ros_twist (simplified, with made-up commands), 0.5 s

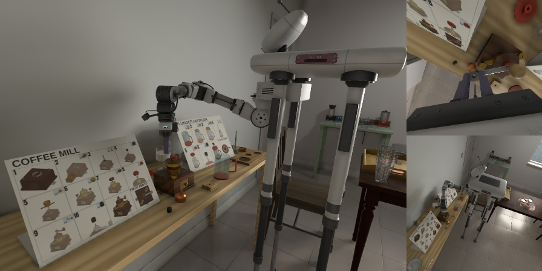R 435 495 215, -1 1 -100, 68 -74 -1, 21. Base. Camera -182 1087 490, 57 -78 -24, -80 -60 3

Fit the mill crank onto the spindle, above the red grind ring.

twist: {linear: {x: 0.046, y: -0.091, z: 0.010}, angular: {x: -0.01, y: 0.00, z: -0.70}}
gripper: {position: 0.000}
cmd_vel: {linear: {x: 0.000, y: 0.000}, angular: {z: 0.000}}
